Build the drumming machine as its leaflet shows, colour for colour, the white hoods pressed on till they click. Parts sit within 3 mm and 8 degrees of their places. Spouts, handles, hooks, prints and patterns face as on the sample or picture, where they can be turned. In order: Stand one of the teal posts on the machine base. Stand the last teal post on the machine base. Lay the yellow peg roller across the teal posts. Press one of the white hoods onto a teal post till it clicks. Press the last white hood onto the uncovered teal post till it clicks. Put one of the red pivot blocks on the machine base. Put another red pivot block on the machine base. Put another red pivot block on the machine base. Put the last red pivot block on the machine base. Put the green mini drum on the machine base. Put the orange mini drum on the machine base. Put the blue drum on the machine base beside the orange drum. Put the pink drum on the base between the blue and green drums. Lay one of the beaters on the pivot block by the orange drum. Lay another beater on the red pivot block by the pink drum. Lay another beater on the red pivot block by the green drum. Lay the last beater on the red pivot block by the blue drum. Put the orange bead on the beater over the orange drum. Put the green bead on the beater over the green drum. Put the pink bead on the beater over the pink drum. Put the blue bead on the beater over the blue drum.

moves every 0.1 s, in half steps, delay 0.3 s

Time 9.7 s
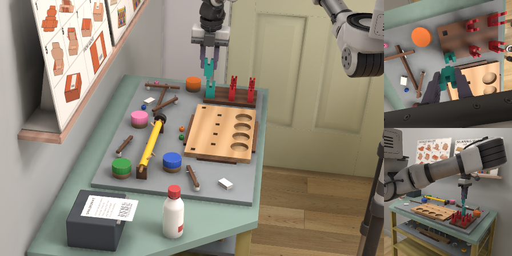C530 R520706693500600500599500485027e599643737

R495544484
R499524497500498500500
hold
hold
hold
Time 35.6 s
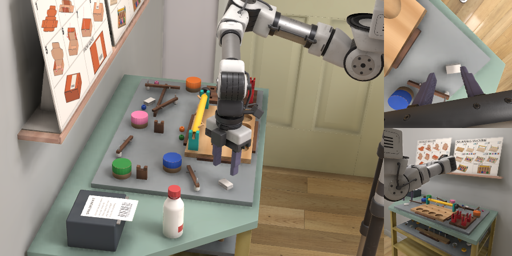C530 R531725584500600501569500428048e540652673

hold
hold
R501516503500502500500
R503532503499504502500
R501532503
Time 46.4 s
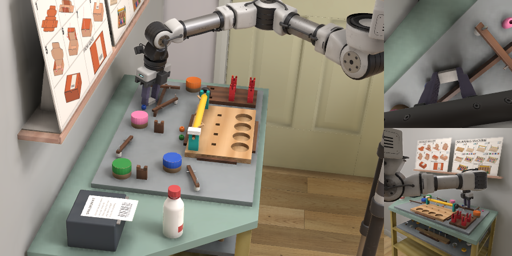C530 R476734690488599509562500579033e565668723

R516444495504518501500
R530452493506528502500
R541462490506534500500
R548472488508536501500
R551476485508536501500
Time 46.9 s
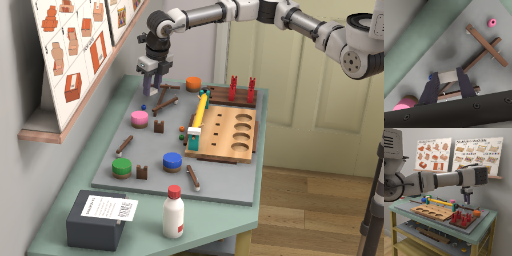C530 R478724689488599511568500574033e566663723

R554478484508536501500
R554480484506538500500e511480504
R554482484507538498500e511482504
R555482487507538498500e508482501
R556482485509536499500
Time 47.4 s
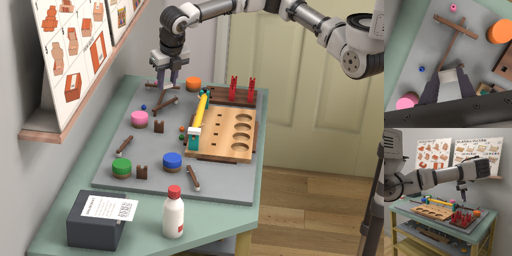C530 R490717686492597521587496549033e570655725

R556484483509536499500
R556486483508536496500
R558488483508538496500
R558492483508538496500
R554498484508536496500
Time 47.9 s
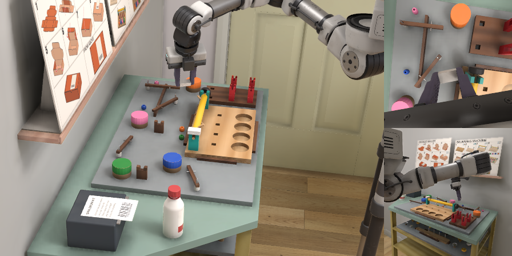C530 R504713682501596529598494519033e572650725

R542510487506530496500
R526518492503522497500
R511514497501512498500
R503506499
hold
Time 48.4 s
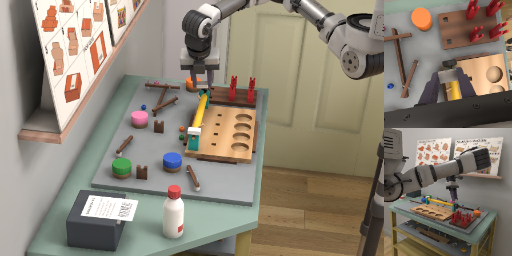C530 R517713679513594532599490489033e573646724

hold
R500508500503500499500
R500514500504500499500
R499512502
R501506504
R504500506
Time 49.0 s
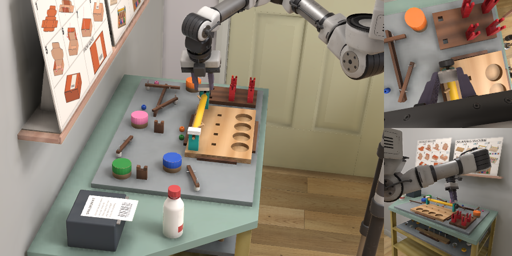C530 R518714679515594532598490485033e572647724

R506500502499500502500
R504502501492500506500
R502506501484500511500
R499508502475500517500
R499508502472500520500
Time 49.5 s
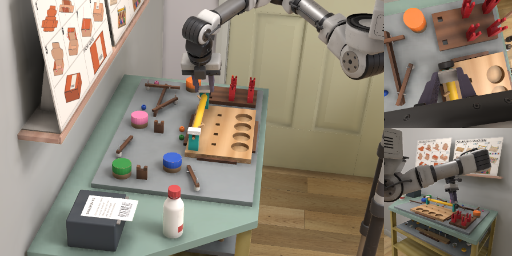C530 R518716679514593533598490485033e573647724

R499514502481500513500
R497520501492500506500
R498526499
R498534499
hold
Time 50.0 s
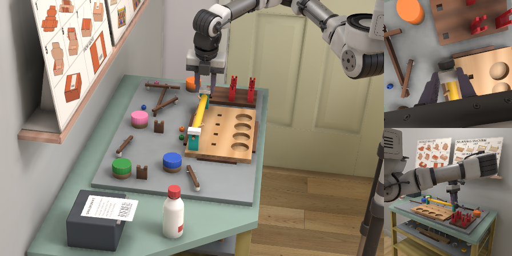C530 R519717679502599516599500486033e583652732

R499534502
hold
hold
R499518502
R499504502501500498515
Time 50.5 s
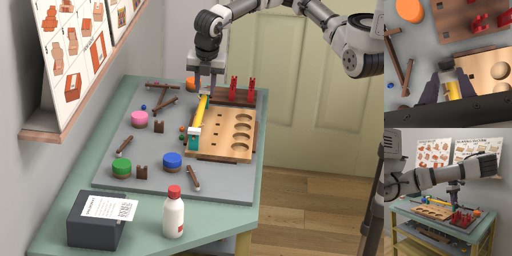C530 R518718679501599516599501486034e583652733

R500502500
R500500500
hold
R500496500
R500484500
R501470503498496499489
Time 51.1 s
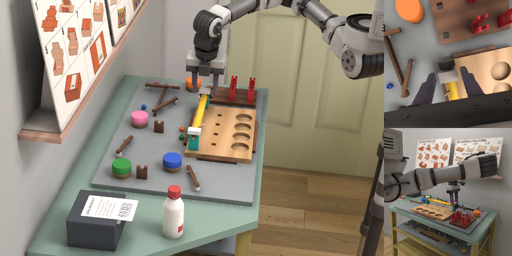C530 R518718679502599516599500486049e583652732

R510464509498484499500
R520472517498470499500
R529482522497462501500
R532490525496462501500
R533494528496462499500
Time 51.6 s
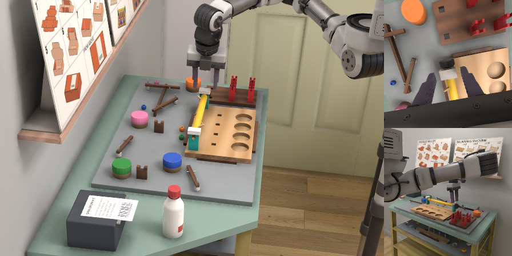C530 R519713680501599515600500490049e584650733

R533496528496460499500
R535498528496460499500
R535500528497462497500
R536500526497462497500
R534502526497460497500
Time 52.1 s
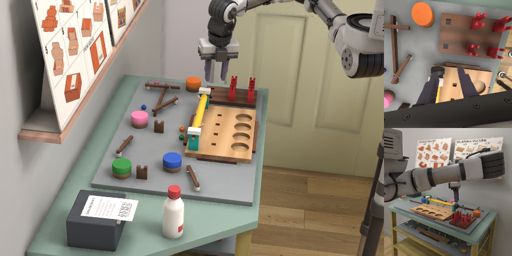C530 R527710686496599512597501524038e597651739

R536502526497460497500
R535502528497460497500
R535504528497462497500
R535504528497462497500
R536504526497460497500
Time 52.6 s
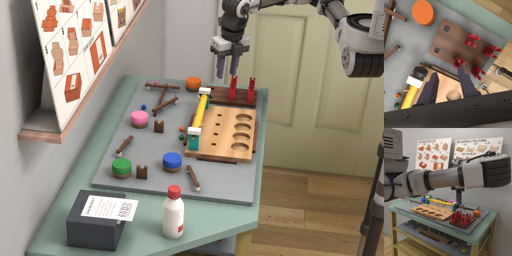C530 R535710693495600508583500555038e610656744

R536504526497460495500
R535504528499460496500
R535506528499462496500
R535508528499462497500
R536510526497462495500
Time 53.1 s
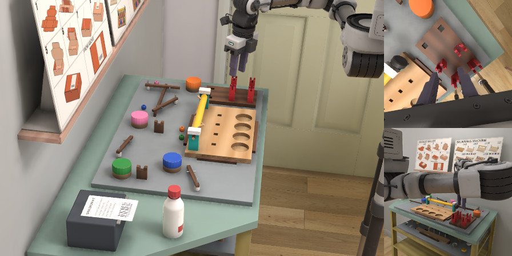C530 R544711700496600503560500580038e623662746

R534512526499460496500
R532516525499462496500
R523522518499470497500
R513524511499478497500
R505518504501488498500
